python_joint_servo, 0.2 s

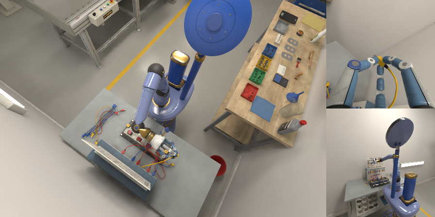R joints 20 10 34 107 84 70 -48, 454 321 454, 3 99 -14, 92 3 40, 13, tips 0 -14 146, 12 7 147, -13 7 147. Torso joints 559. Base. Camera 592 259 1315, -35 -15 -92, -54 84 7
arm.servo_j([0.348, 0.176, 0.596, 1.870, 1.471, 1.226, -0.839])
arm.gripper.move(0.013)
arm.move_thumb(0.000, -0.014, 0.146)
arm.move_index(0.012, 0.007, 0.147)
arm.move_middle(-0.013, 0.007, 0.147)
torso.move(0.559)
base.move(0.000, 0.000, 0.000)

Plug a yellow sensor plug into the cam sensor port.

arm.servo_j([0.357, 0.212, 0.565, 1.906, 1.355, 1.213, -1.081])
arm.gripper.move(0.000)
arm.move_index(0.006, 0.006, 0.145)
arm.move_middle(-0.007, 0.006, 0.145)
